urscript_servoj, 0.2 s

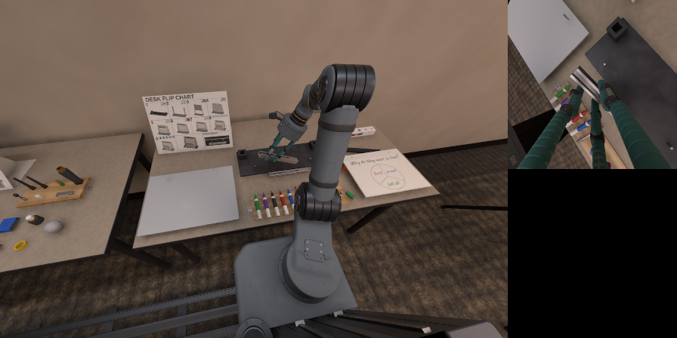R joints 22 -8 18 114 10 70 37, 509 -8 152, -2 44 -90, 100 3 -1, 33. Torso joints 687. Base. Camera 14 156 734, 60 -11 -79, -17 -98 0
servoj([0.3830, -0.1316, 0.3171, 1.9877, 0.1732, 1.2228, 0.6445])
rq_move(188)
set_torso([0.687])
set_base([0.000, 0.000, 0.0000])

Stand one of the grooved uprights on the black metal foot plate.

servoj([0.4289, -0.1389, 0.3964, 1.8682, 0.2483, 1.3950, 0.5145])
rq_move(255)
